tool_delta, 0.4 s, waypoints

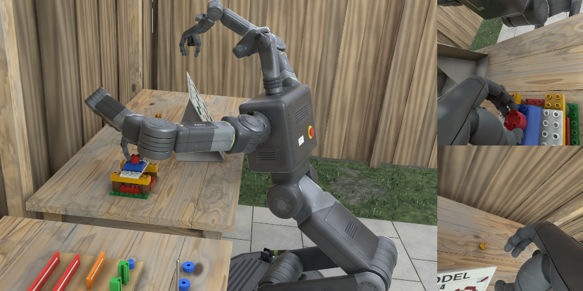R -104 371 1957, 0 100 0, -88 0 48, 44, tips 15 17 124, 24 76 125, 6 76 126, -10 40 66, -22 40 59. L -243 610 1340, 0 100 -1, -88 0 -48, 24, tips 15 -27 124, 23 -66 125, 5 -65 125, -10 -42 56, -22 -42 51. Base. Camera 724, 2 38 92, 100 -6 0

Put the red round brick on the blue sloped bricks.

R500500500500500500499t500500500i500500500r500500500l500500499 L500499515500500500485t501476493i498512496m501511497r500499500l501501501 B500500500
